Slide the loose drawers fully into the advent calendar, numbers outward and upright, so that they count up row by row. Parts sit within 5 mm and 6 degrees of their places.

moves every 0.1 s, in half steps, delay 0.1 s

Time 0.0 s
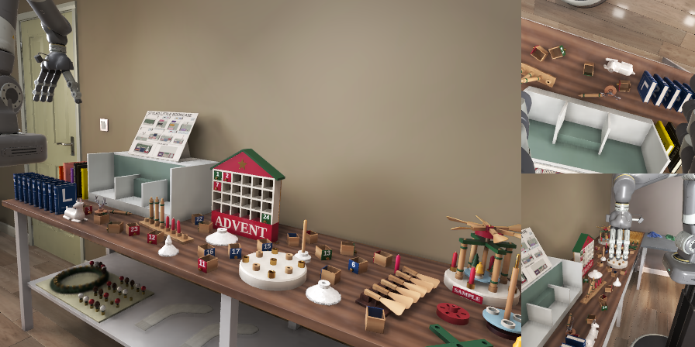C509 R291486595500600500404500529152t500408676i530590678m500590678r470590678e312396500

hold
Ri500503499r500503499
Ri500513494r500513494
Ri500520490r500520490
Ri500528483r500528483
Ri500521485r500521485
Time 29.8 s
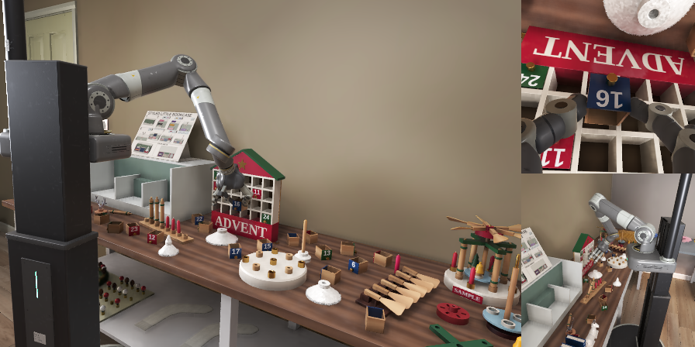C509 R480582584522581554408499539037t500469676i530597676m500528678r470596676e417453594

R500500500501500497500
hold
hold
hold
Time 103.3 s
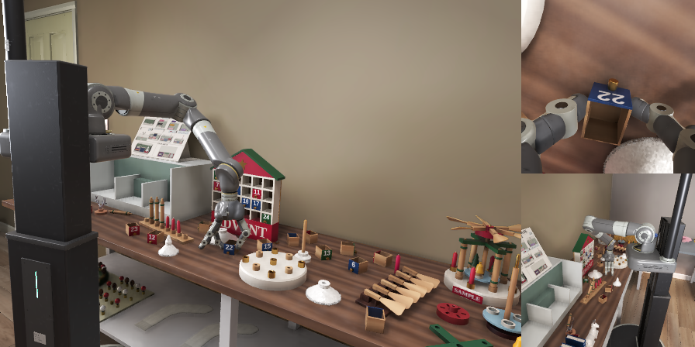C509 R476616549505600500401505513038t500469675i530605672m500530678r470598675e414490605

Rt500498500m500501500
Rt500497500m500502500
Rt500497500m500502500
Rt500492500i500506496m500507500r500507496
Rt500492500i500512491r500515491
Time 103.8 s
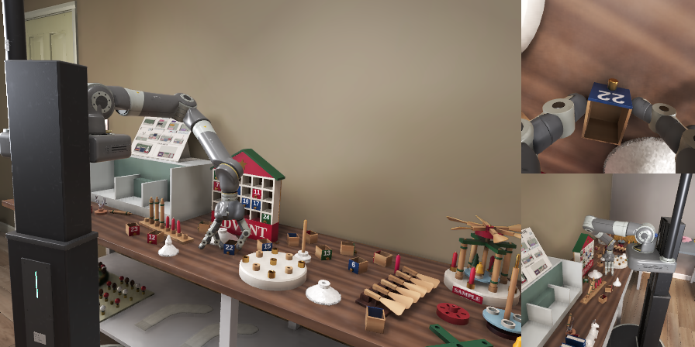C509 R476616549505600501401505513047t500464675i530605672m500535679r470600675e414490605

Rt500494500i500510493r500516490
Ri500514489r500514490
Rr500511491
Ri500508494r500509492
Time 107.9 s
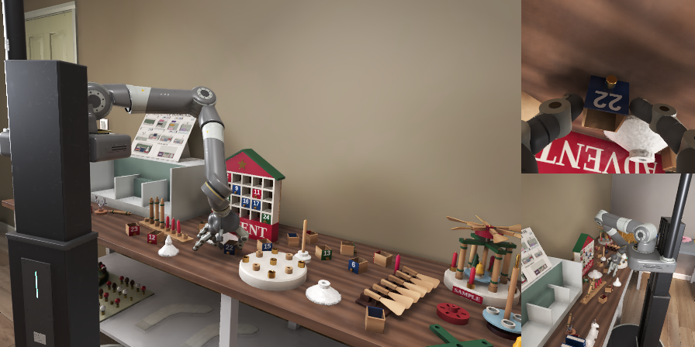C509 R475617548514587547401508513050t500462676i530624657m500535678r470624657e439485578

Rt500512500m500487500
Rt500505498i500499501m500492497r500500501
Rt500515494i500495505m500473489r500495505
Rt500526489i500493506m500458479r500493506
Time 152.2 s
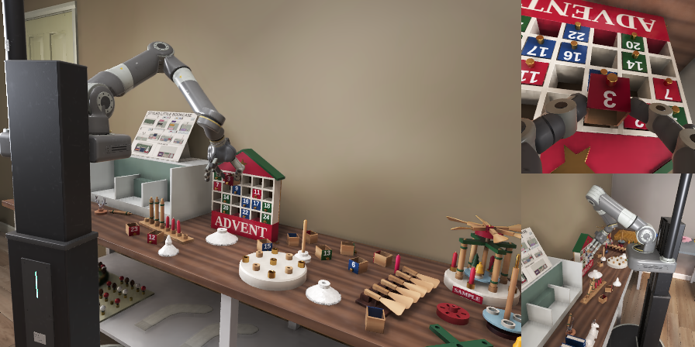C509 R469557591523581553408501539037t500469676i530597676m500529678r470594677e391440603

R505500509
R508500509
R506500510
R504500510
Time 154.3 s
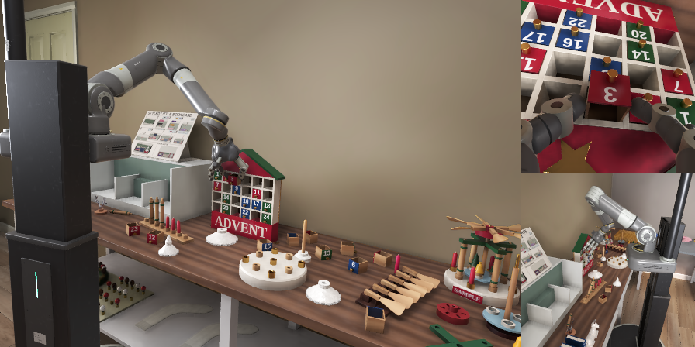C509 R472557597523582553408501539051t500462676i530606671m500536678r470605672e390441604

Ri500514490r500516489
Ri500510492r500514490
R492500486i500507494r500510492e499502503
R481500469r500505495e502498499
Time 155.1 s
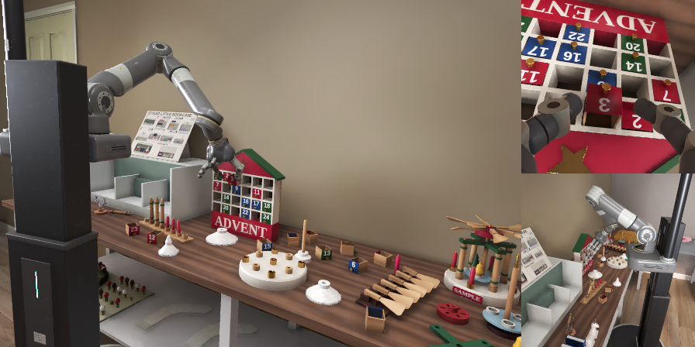C509 R466558590524582553408502539053t500461676i530624658m500537678r470623658e390440603

R476508515500492500500e489502505
R484506524500494500500
R497502530
R513500532
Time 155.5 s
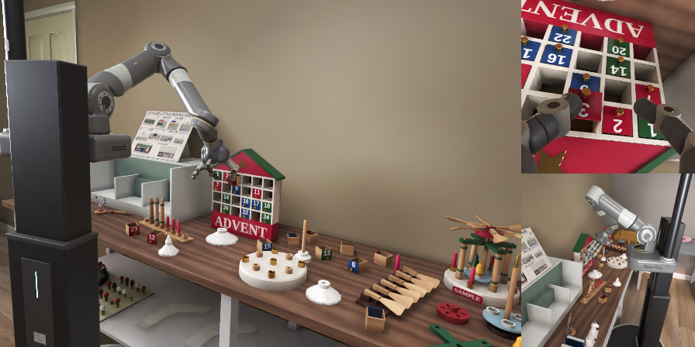C509 R462559593521582554406502534053t500461676i530625657m500537678r470624657e387440604

R520498532
R521498530
R514498522
R508498514
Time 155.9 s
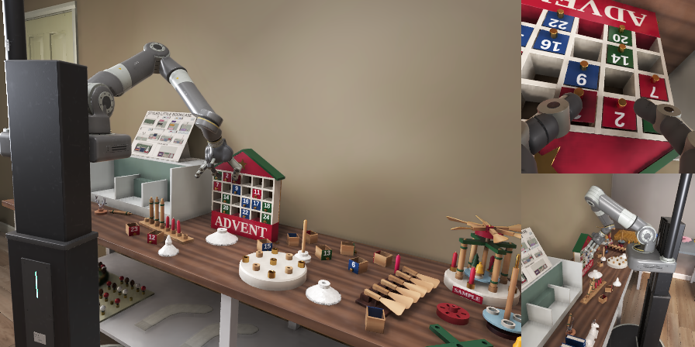C509 R465559600521582554406502534053t500461676i530625657m500537678r470624657e386441605

R504498507
hold
hold
R497502480500496500500t500494501m500503501
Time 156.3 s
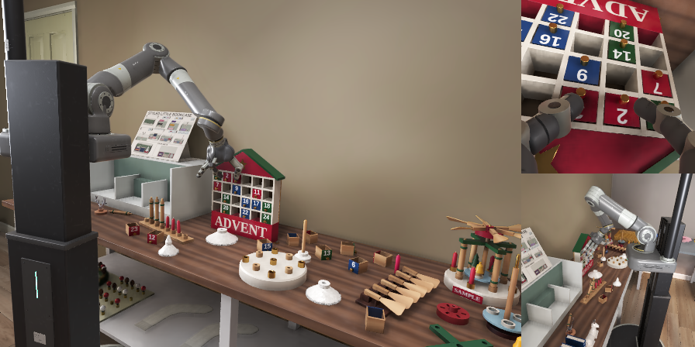C509 R466559601521582554406501534052t500462675i530625657m500537678r470624657e386441605

R496506455500494500500t500493501e531508493
R515516432498484501500t500496500m500502500e564524486
R537526423498474501500t500499500e599540474
R559534424497468502500e616552464
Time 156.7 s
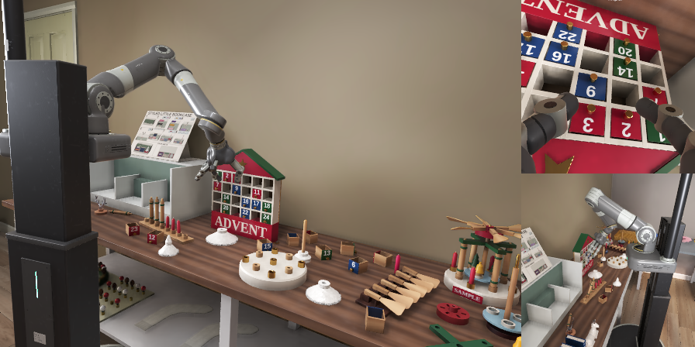C509 R471563586513583555402501520059t500457676i530625657m500540678r470625657e399446602

R572538425497466502500m500501500e617558454
R575540428498468501500e610564446
R575542431498470501500
R574544433500474500500
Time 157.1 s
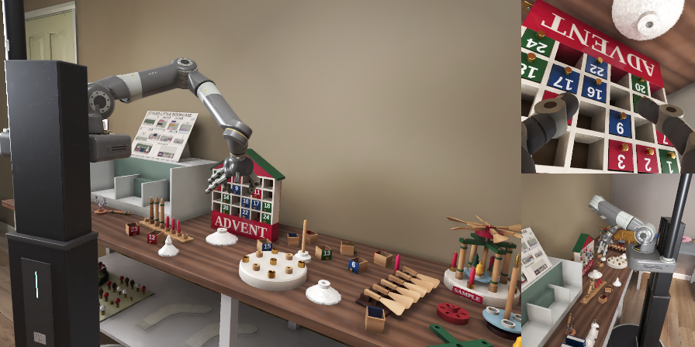C509 R485571572499584555400500498060t500457676i530625657m500540678r470625657e424460590

R578546436502478499500
R577548438502478499500
R575552442499476498500
R569556448499474498500e556580423
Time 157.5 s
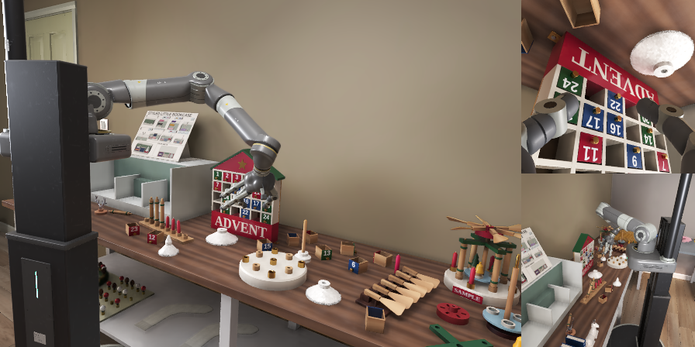C509 R503583557487583554403500476060t500457676i530625657m500540678r470625657e441474572

R564560456499474498500e548584421
R549564472499478498500e533580435
R531566490499482498500
R513556506
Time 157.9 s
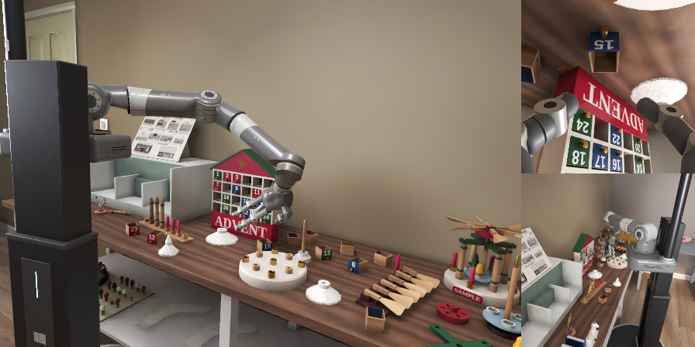C509 R512598552477583550408499460060t500457676i530625657m500540678r470625657e449492557

R501538513500498496500
R497522511
hold
hold
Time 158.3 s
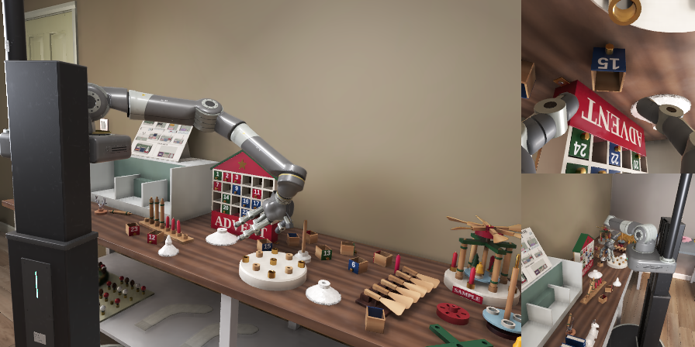C509 R512602553478584550408500460060t500457676i530625657m500540678r470625657e449496557

hold
R495520510
R491540520498500501500t500501500m500499500
R490550522t500504499i500498502m500494499r500498502
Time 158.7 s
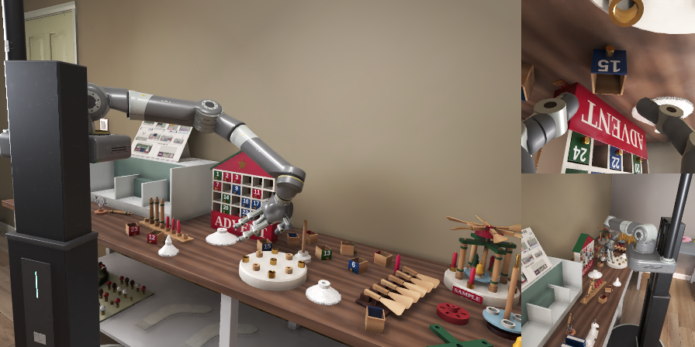C509 R511606555478584550408500460060t500457676i530625657m500540678r470625657e449499558

R492548521t500504500i500500501m500497500r500501500
R492540517t500507499i500498502m500490498r500498502
R494530513t500501500i500500499m500500501r500500499
R497516507
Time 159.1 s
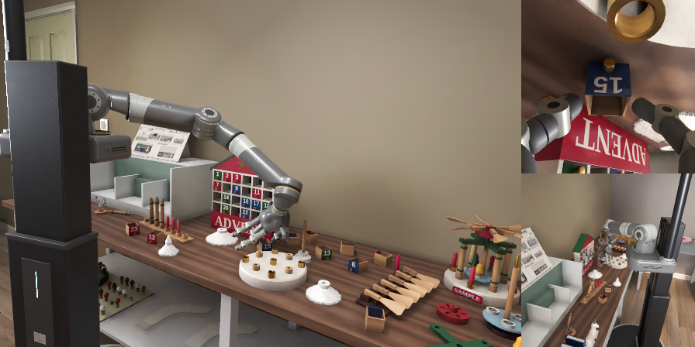C509 R509615559478584550408500460048t500462675i530622659m500533677r470622659e448505559

Ri500504496m500504501r500503497
Ri500503497r500503497
Rt500504500i500505496m500495499r500505496
Rt500511501m500487500
Rt500511500
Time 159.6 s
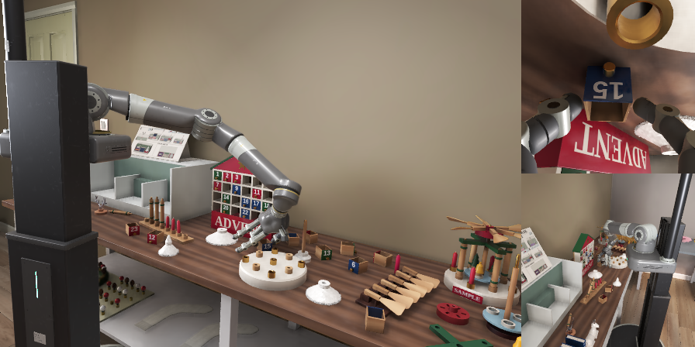C509 R509616559478584550408500460044t500465676i530622660m500532678r470622660e448505559

Rt500512500m500489500
Rt500505498i500501499m500491497r500501499
Rt500516494i500498502m500473489r500498502
Rt500526489i500494505m500457479r500494505
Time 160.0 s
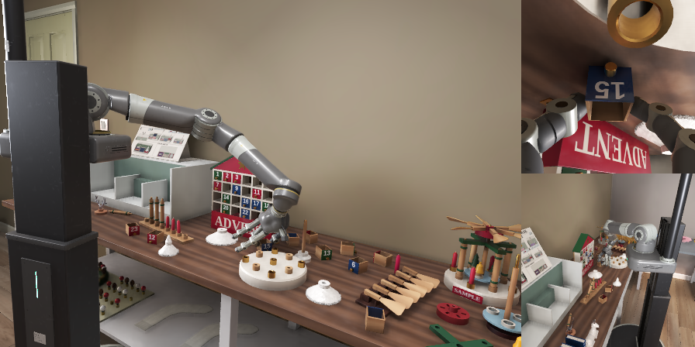C509 R509616559478584550408500460039t500468677i530622659m500530679r470622659e448505559

Rt500530488i500492507m500455477r500492507
Rt500531488i500491507m500454477r500491507
Ri500493505r500493505
Ri500495504r500495504
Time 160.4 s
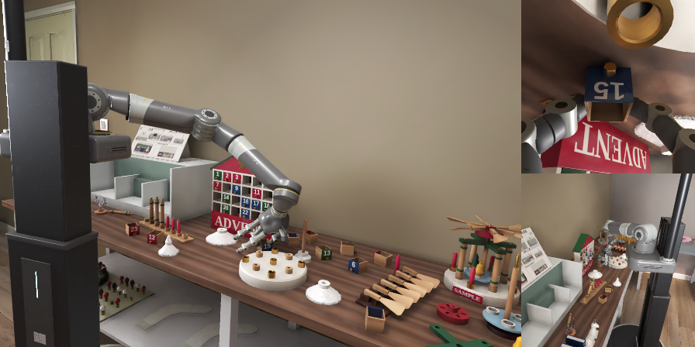C509 R509616559478584550408500460036t500469676i530613667m500528678r470613667e448505559

Ri500496502r500496503
hold
R500496500
R498478501
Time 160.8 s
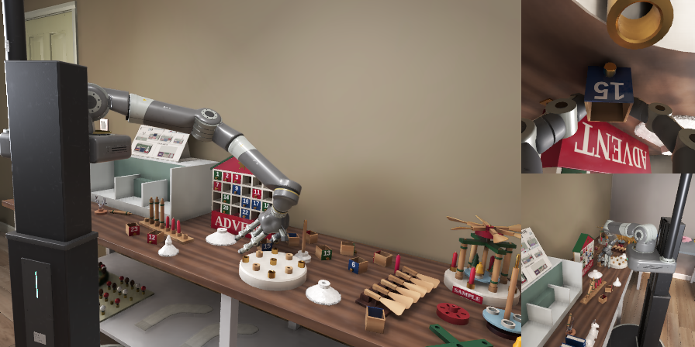C509 R509616559478584550408500460036t500469676i530604673m500528678r470608670e448505559

R498460501500502500500
R496456500500506500500
R493464497498512501500
R491478496500514500500
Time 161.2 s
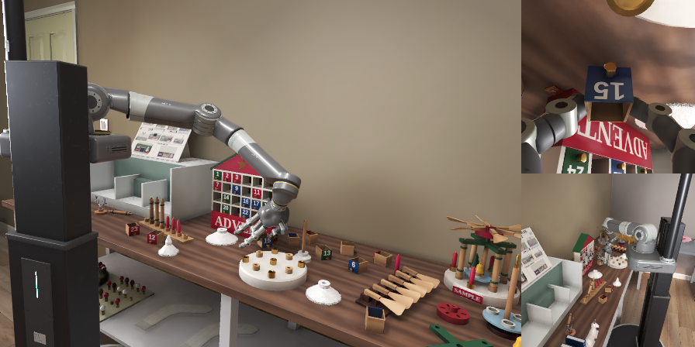C509 R508607559481584550406500465036t500469676i530602674m500528678r470608670e447497563

R489492497501512502500
R489504497501512502500e492500514
R489512497500512500500e492506517
R490528499500510500500e495514508
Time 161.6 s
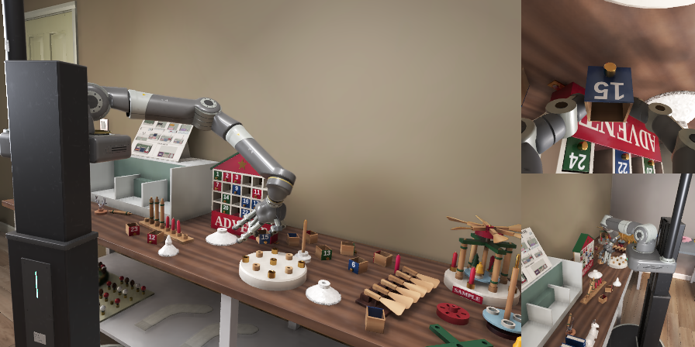C509 R506607559486584552403500474036t500469676i530602674m500528678r470608670e446496566

R494540499500506500500
R499538498
R500528500
R498514501
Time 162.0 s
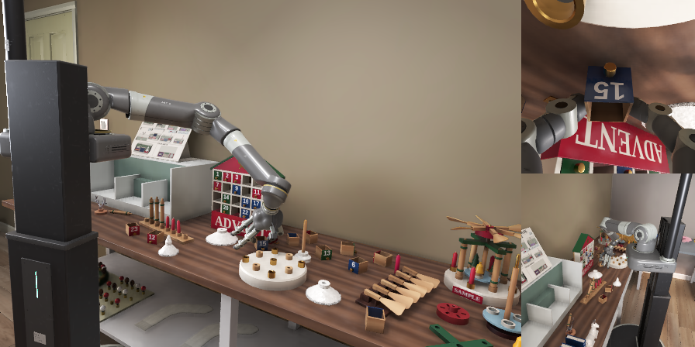C509 R506615558487584553403500477036t500469676i530602674m500528678r470608670e446501565

hold
R500500500
hold
Rt500523492i500505497m500464485
Rt500508498i500502499m500487497
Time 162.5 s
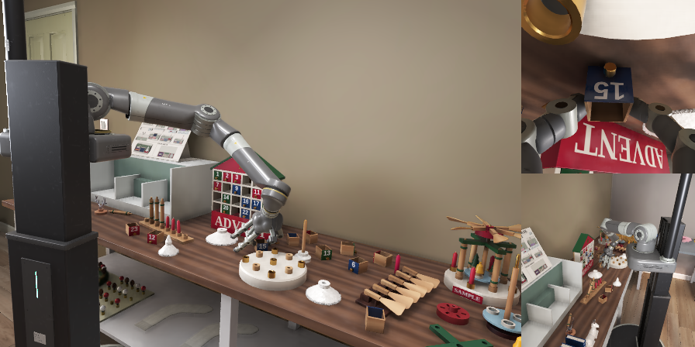C509 R506616559487584553403500477037t500469676i530602674m500529678r470608670e446501565

Rt500499500i500500501m500501500
Rt500498500i500499501m500502500
Rt500497500m500502500
Rt500496500m500503500
Rt500492500i500511493m500508499r500508494
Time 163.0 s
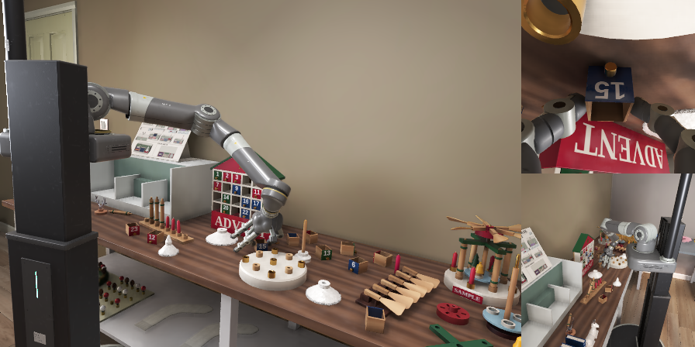C509 R506616558487584553403500477043t500466676i530603674m500532679r470608670e446501565

Rt500494500i500516489m500506499r500511492
Ri500512492r500509493
Rt500499500i500506495m500501500
Ri500506495r500505496
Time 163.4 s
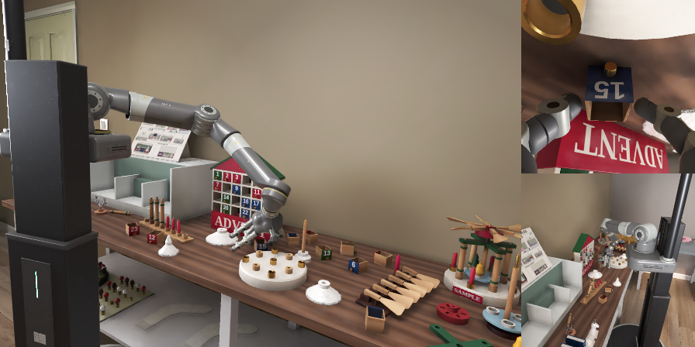C509 R506616558487584553403500477055t500460676i530616665m500538678r470615665e446501565

Ri500508493
Ri500507494r500505496
Rr500505495
Ri500502498r500505495
